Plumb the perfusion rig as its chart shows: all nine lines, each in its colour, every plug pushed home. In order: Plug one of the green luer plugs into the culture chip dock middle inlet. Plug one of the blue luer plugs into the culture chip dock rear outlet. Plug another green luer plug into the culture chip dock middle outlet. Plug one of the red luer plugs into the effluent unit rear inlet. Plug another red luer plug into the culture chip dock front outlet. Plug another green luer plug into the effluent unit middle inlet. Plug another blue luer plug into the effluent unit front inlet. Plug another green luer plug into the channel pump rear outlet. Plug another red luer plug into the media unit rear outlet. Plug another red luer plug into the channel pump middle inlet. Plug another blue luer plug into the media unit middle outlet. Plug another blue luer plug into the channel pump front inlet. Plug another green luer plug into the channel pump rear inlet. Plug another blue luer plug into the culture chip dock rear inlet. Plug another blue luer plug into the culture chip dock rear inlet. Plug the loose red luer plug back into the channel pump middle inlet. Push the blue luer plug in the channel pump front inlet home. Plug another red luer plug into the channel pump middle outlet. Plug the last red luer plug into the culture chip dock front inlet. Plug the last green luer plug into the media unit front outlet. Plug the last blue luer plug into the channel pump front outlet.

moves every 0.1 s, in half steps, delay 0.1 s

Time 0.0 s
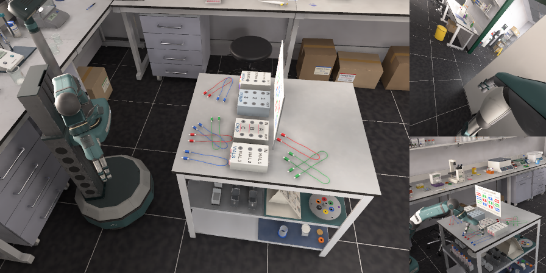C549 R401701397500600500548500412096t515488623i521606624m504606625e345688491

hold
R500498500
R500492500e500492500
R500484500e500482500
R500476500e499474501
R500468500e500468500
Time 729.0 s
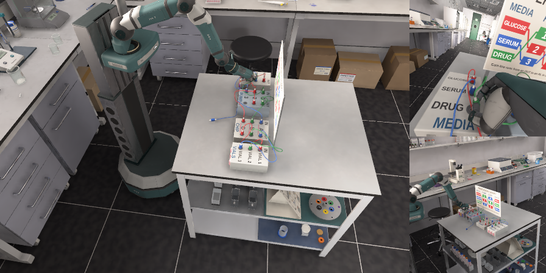C549 R552768591527589537586495450002t518534606i519556609m506545563e470647584

R503500514
R501502513503500503500
R501502510506504497500
R498504507509508494500
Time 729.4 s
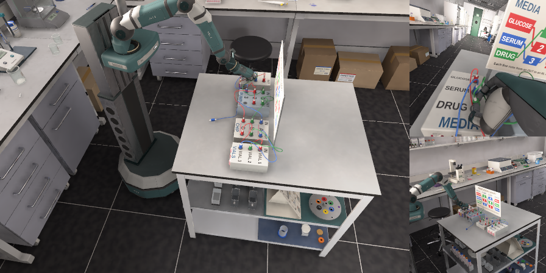C549 R552769594523589538586499450002t517534606i519557609m506545563e470647585

R499504504511510492500t501511495i502489493
R499506504511512492500t502513494i503487492
R500506503513512493500t502514493i503486491
R500506500513510493500t502516492i503484490
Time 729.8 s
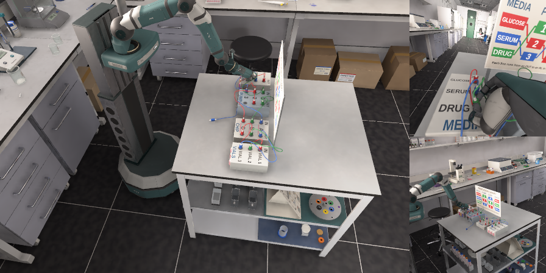C549 R552769595530585543583499444002t517534606i518557609m506545563e470648585

R497506500510508493500t502518490i504483488
R494504500509508492500i503482488
R494506500509508492500i503482488
R492506497511510492500
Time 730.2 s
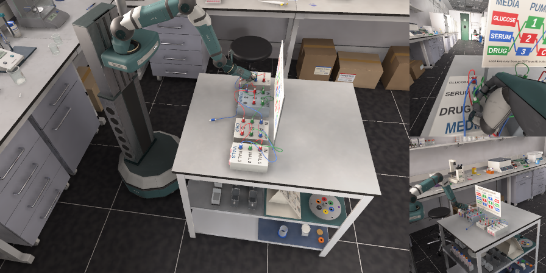C549 R552769595537580547579499439002t517535606i519557609m506546563e471649585

R493508496514512489500
R496510496517512486500
R496510496519512485500
R493512496517512486500
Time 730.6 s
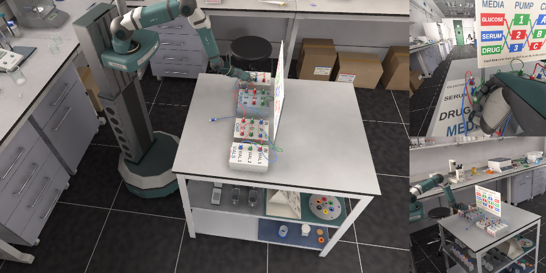C549 R552769594547572551574499433001t518535606i519557609m506546563e471652585

R494512497510506490500
R496512499504502496500
R497510500
hold
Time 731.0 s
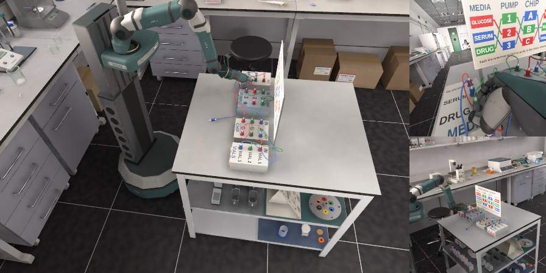C549 R552769594555563554570499429001t518535606i519557609m506546563e472655584

hold
hold
R497514500
R497518500
R496520501
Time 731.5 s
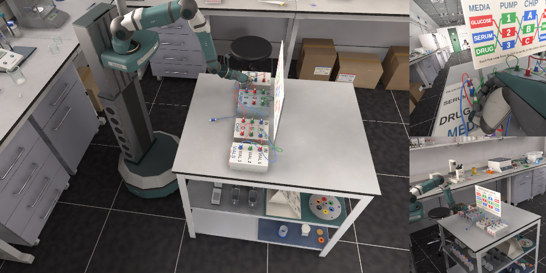C549 R552769594556563554570499429002t518535606i519557609m506546563e472656584

R496522501
R499522501
R496516501
R496518501
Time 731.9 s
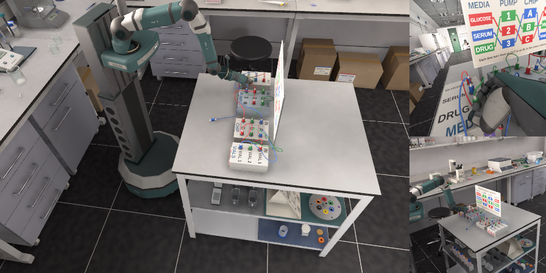C549 R552771594556563554570499429001t519535606i519557609m506546563e473657584

hold
R496512501
R497506500
hold
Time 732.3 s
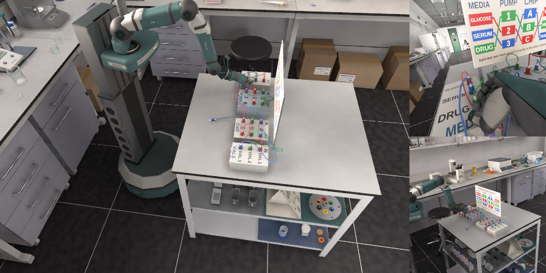C549 R552771594556563554570499429001t519535606i519557609m506546563e473657584

hold
R500500500500500500500
hold
hold
hold
R500500500
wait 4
R499502501t501516491i503485489m500499501
R497504500t500507496i501494494m500499505
R497506500t499497499i499504497m500499507
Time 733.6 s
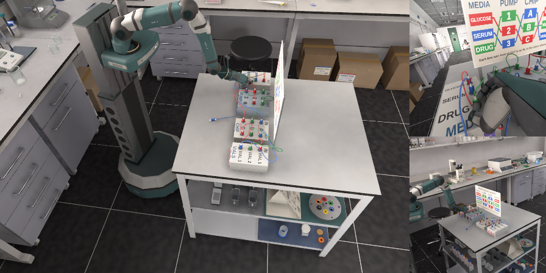C549 R552771594555563554570499429001t518535606i519557609m506545564e473657584

R497506500t499494501i499507499m500498508
Rt499493502i499508500m500500503
Rt499495501m500500503
Rt500497500i500501500m500500503
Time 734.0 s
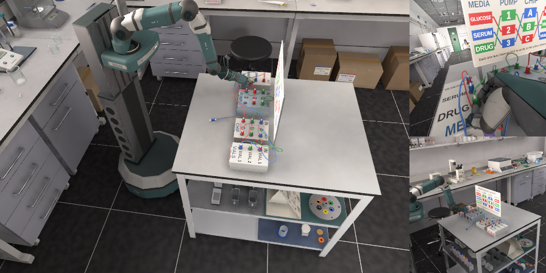C549 R552771594555564554570499429009t518530607i518565608m506543571e473657584

Rm500500505
hold
Rt499501500i500498499m500501501
Rt500504499i501496499m500500497
hold
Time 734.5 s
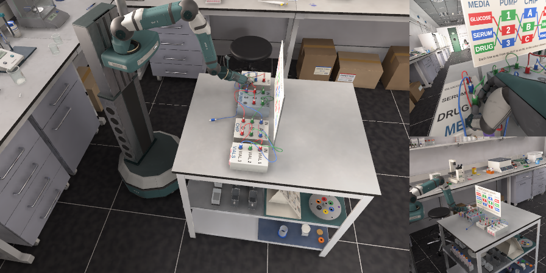C549 R551771594555564554570499429010t518529606i518564607m506543575e473657584

Ri500498499m500500497
Rm500500497
Ri500501500m500500497
Rt500499501i500501501m500500497
Rm500500499
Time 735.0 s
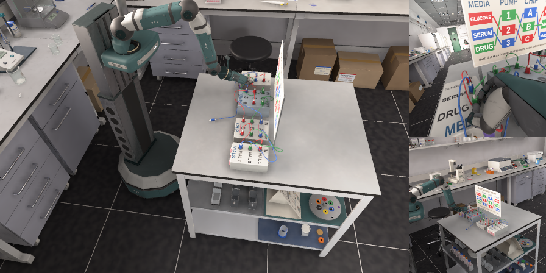C549 R551771594555564554570499429005t518533605i518561606m506544570e473657584

R497498497m500500501
R492494494501502501500m500500502
R485490487m500500502
R480484480500504500500m500500502
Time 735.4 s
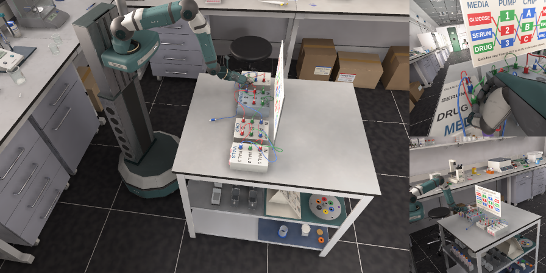C549 R550771593555564554570500428006t518532606i518562607m506544570e473656584

R478480477
R476478478500504500500t499498500i499502500m500500502
R480480483500504500500m500500502
R486484486m500500502
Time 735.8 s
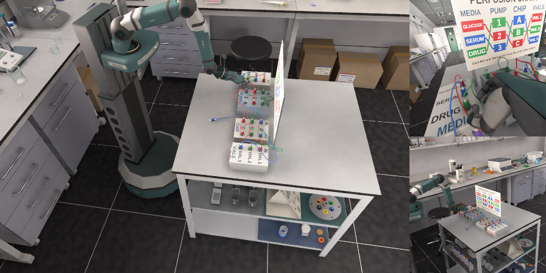C549 R545766588557564552568500426008t517530606i518564607m506543573e471650581

R492490491
hold
hold
R499500499t500498500i500501500
R496492496t500497500i500503500
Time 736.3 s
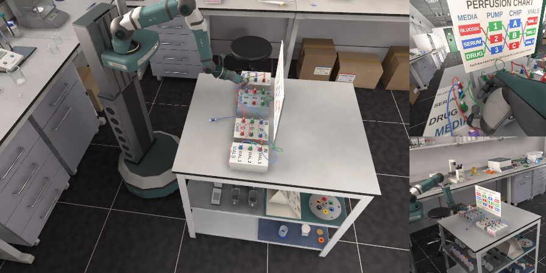C549 R544765587557564551567499426009t517530606i518564607m506543574e470649581

R490482490500502500500
R475468477500504500500
R458462463499508501500
R441462446499510501500
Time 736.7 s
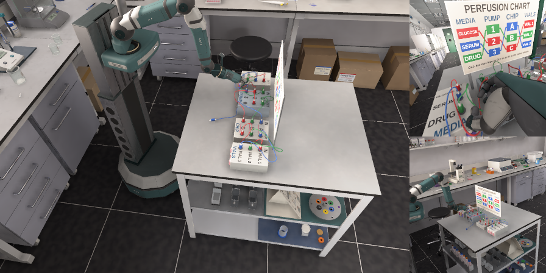C549 R541760584558564550565499424013t517527606i518567607m506543574e468643578

R430470434500514503500
R424480428500516503500
R422488426499518501500
R422496426499518501500
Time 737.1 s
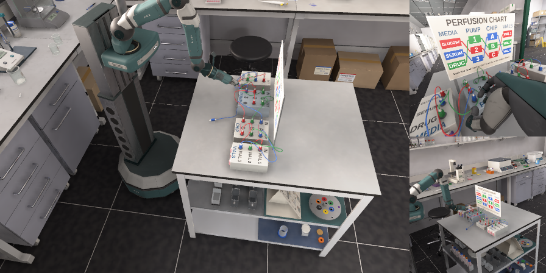C549 R528755572561565544559500419013t517527606i518567607m506543574e464636572

R420504424500520503500
R422510423500520503500
R425514423499522501500
R426522421497522503500
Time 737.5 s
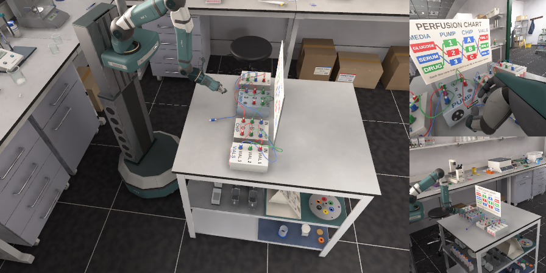C549 R512755556566566535547500412013t517527606i518567607m506543574e461635562

R427532423499522504500
R434544424500522503500
R443556430500522503500
R458568440500518503500
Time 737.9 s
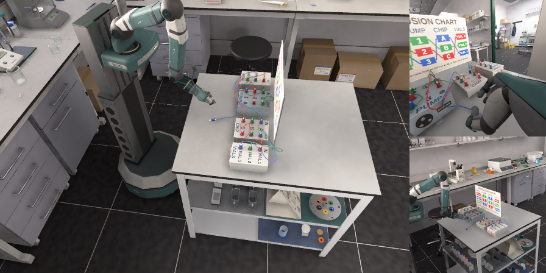C549 R498761540569568524532500405013t517527606i518567607m506543574e459641549

R475576452499512501500
R492572469499506501500
R504564482
R509544492
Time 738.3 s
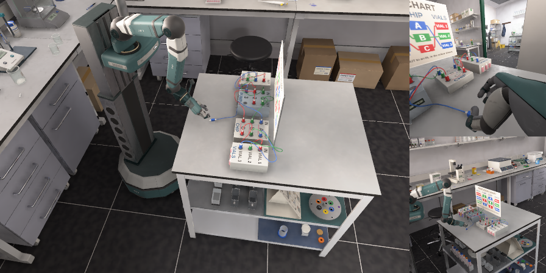C549 R492776530571569517524500403013t517527606i518567607m506543574e460656540

R506526497
hold
hold
R501500499499500501500
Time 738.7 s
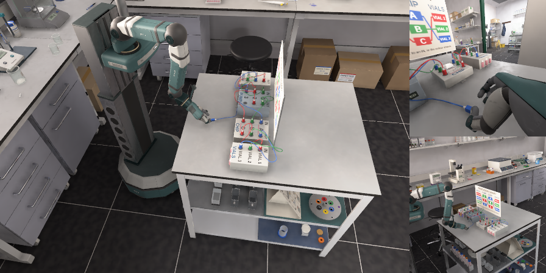C549 R494783529570569517524500403013t517527606i518567607m506543574e461662539

R500500500
hold
R500500500500500500500
R507504502500498500500
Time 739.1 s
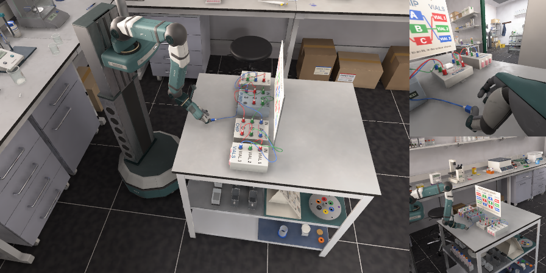C549 R494783529570569517524500403013t517527606i518567607m506543574e461662539

R516510504
R524518507500496500500
R527524507500494500500
R523524506
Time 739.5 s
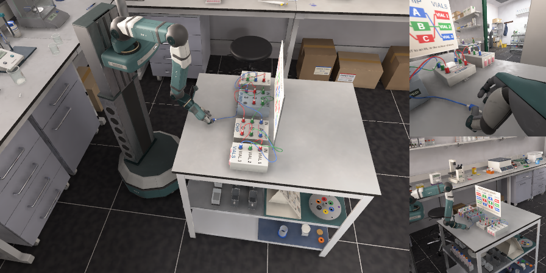C549 R497786530570569519526500404013t517527606i518567607m506543574e462664540

R514522503
R508518503500498500500
R504512501
R501506501
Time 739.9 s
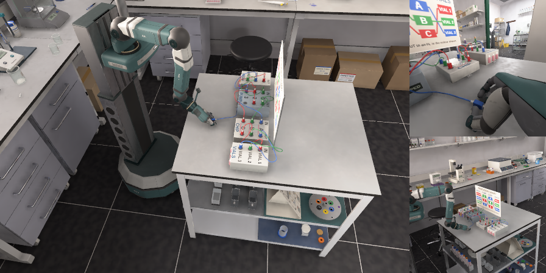C549 R500790531569569520528500404013t517527606i518567607m506543574e463668542

hold
hold
Rt500505500i500495500
hold
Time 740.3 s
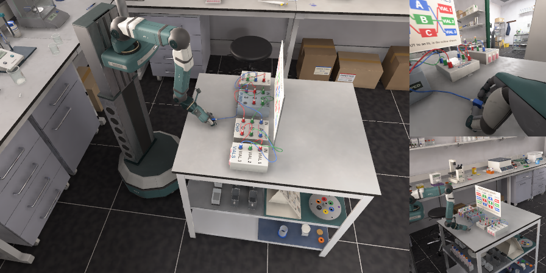C549 R500790531569569520528500404013t517527606i518567607m506543574e463669542

Ri500495500
Ri500495500
Rt500501500i500495500
Rt500502500i500495500
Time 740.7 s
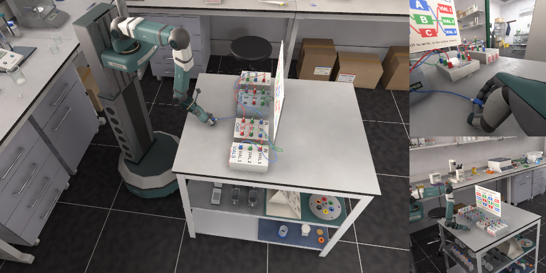C549 R500790531569569520528500404005t517532606i518560608m506543574e463669542

Rt500503500i500495500
Rt500500499i500499499
Rm500500498
Rt501500499
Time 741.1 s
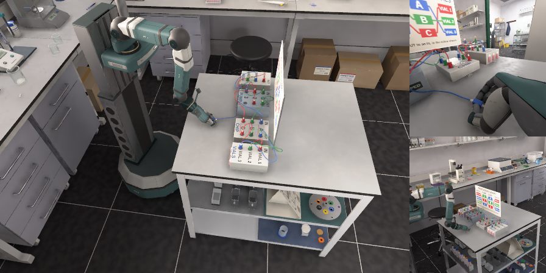C549 R500790531569569520528500404003t517532606i518558608m506543574e463669542

Rt501502500i500498500m500500497
hold
hold
hold
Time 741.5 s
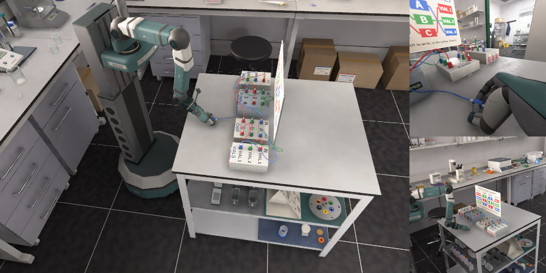C549 R500790531569569520528500404003t518533606i518558608m506543571e463669542

R501500499498496507500
R501500499496492516500
R501500499491486523500
R500498500490482527500
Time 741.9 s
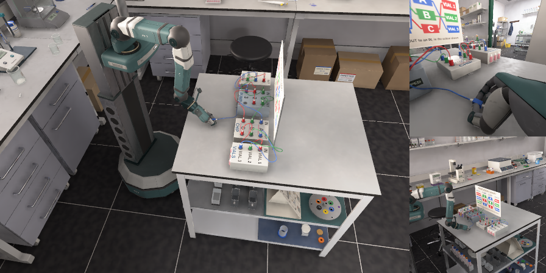C549 R500791531563574521532500405002t518533606i518557608m506543571e463667542

R501498501488480528500
R503500500488478528500
R503500500487476527500
R503500500487474527500
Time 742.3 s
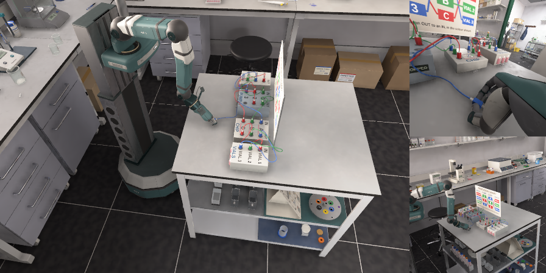C549 R500791531542588522548499412002t518533607i518557608m506543571e462658543

R503500500486472525500
R501500499486472522500
R501500499484472521500
R501498501484472518500
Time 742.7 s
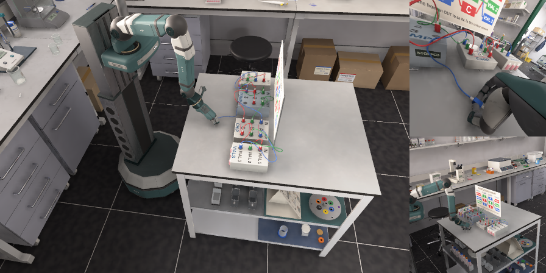C549 R499791531524595519562500422002t518533606i518557608m506543571e462655544

R501498501484470518500
R503500500483470517500
R503500500483470514500
R501500501483470514500
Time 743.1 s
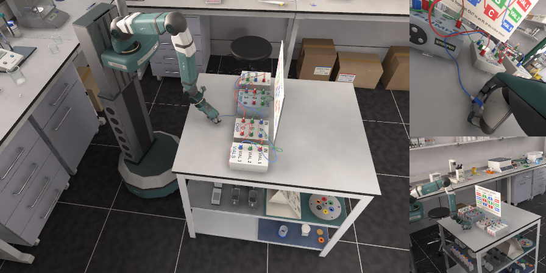C549 R499791530509599510578500437002t518533606i518557608m506543571e461652545

R501500501481468513500
R501500501480468511500
R501500501481468510500
R503500503481470510500
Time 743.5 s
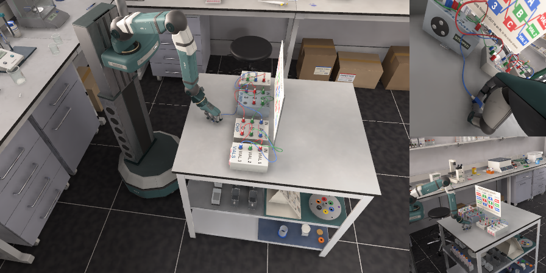C549 R499791530499600497590499456002t518533606i518557608m506543571e462651546

R501500501480470508500
R501500501479470507500
R501500501477470505500
R500500503476470504500
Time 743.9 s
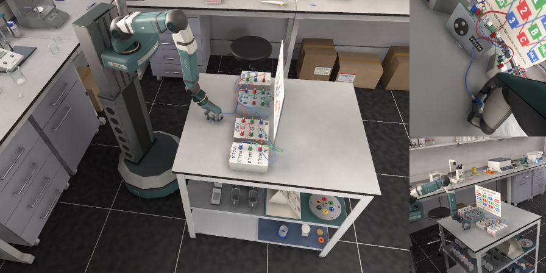C549 R499791530496598482597500477002t518533606i518557608m506543571e462651547

R500500503476470504500
R500502503475470503500
R501502501475472500500
R499502501475472500500
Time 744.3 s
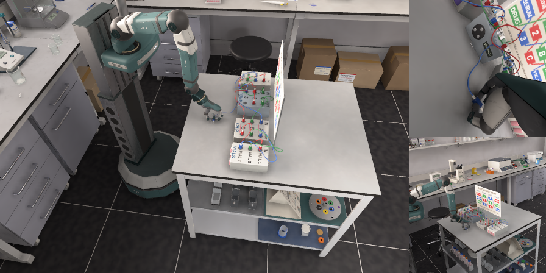C549 R500791529500593464600499499002t518533606i518557608m506543571e463652548

R499502501473474498500
R499502501472474497500
R499502501470476495500
R499502501470476495500
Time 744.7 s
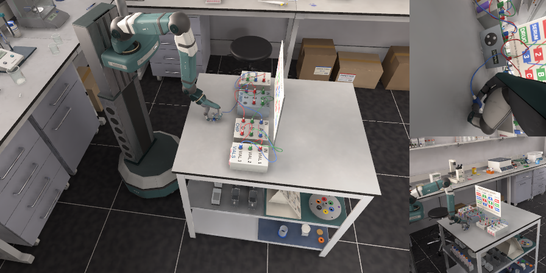C549 R500790529510584447598500518002t518533606i518557608m506543571e465655549

R499502501470478493500
R499502501470480490500
R499502501475484491500
R499502501480490494500
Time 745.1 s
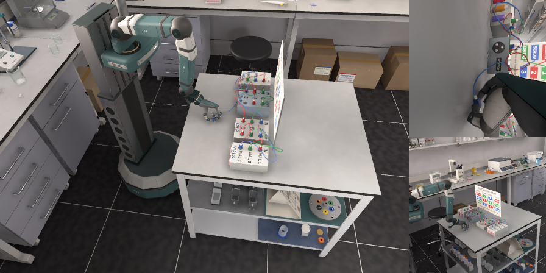C549 R500790529524569432594500534002t518533606i518557608m506543571e467662550

hold
R499502499496498499500
hold
hold
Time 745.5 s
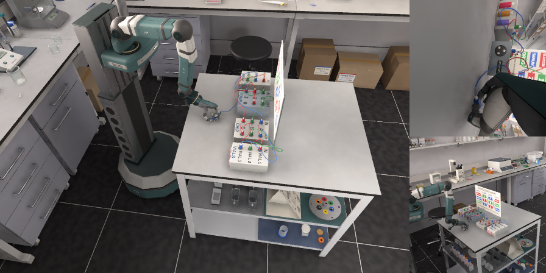C549 R500789529527565430593500536002t518533606i518557608m506543571e467664550

Rt499500500
Rt499500500i500499500
Rt500499500i500501500
R500500500t501497500i500503500
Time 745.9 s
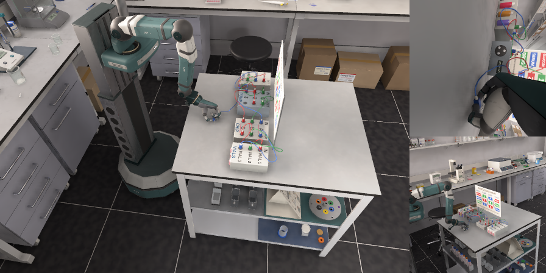C549 R500790529527565429593500536003t517533607i518557608m506543571e467664550

hold
Rt500498500
Rt500499500i500501500
R500500503t500499500i499501500
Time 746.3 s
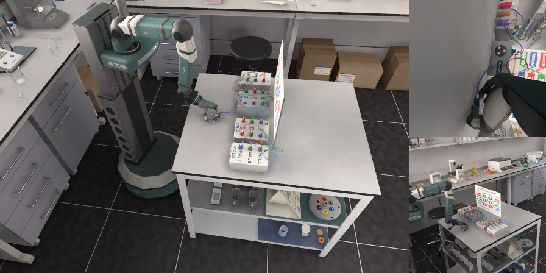C549 R500789529527566430593500536007t518530606i518560608m506543571e467664550

R500500506i499501500
hold
R499500501500500500500
Rt500505500i501494500m500500504
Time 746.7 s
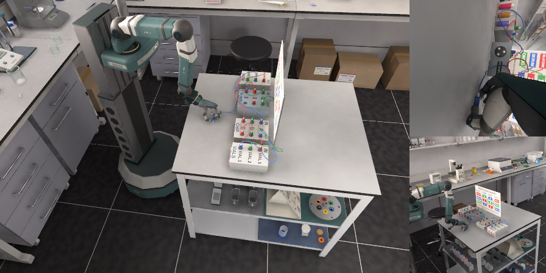C549 R500790530528566430593500537008t518529606i518561608m506543571e467664550

R500500500
Rt500501500i500499499
Rt500505497i501496496m500500499
Rt501511494i502490493m500500497
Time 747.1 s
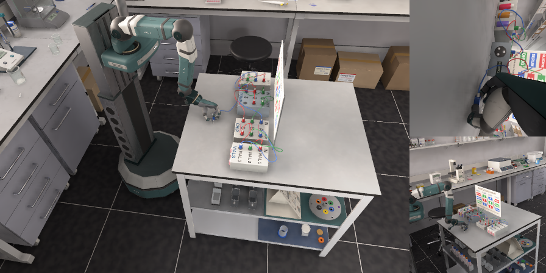C549 R500789530528566430593500537004t518532607i518558608m506543574e467664550

Rt501509496i502492496
Rt501507497i501494499m500500497
Rm500500497
Rm500500497
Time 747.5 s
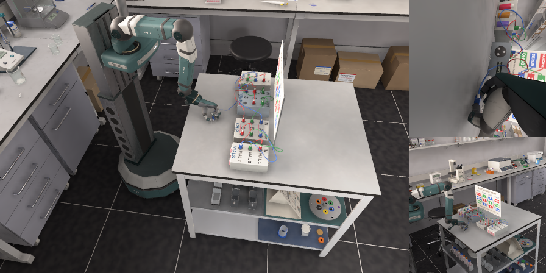C549 R500789530528566430593500537001t518534606i519556607m506543571e467664550

Rm500500497
hold
Rm500500497
R504496499
R511494497m500500497
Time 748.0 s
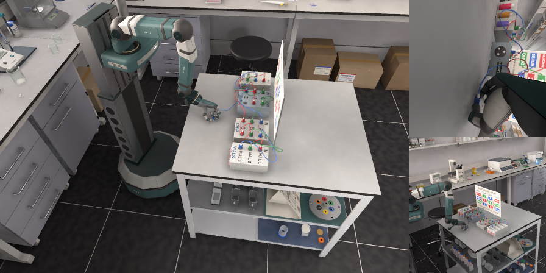C549 R500789530528566430593500537001t518534606i519556607m507543567e467664550

R526492495503500500500
R537496492504500501500
R544498491504500501500t501507496m500501499
R541502491504500501500
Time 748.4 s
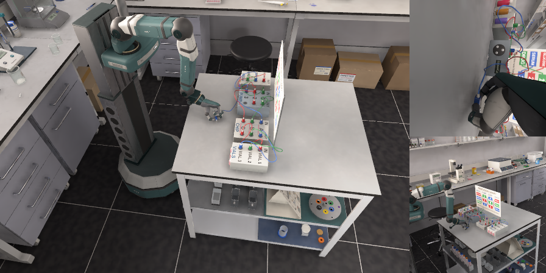C549 R505788529527567431593500537001t518534607i519556607m507543564e467662551

R528504495
R513506499t501505497i501496498
Rt500502499i500499499
Rt500499500i500501500
